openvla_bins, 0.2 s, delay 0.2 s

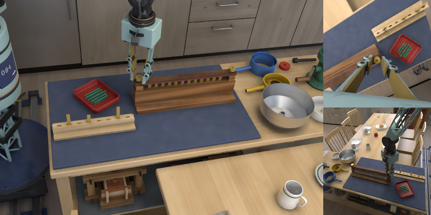R -85 -123 1438, -8 71 70, -92 -32 22, 35. Base. Camera 1081, 8 -72 -69

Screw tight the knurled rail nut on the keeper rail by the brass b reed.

128 128 128 133 83 85 50 128 128 128
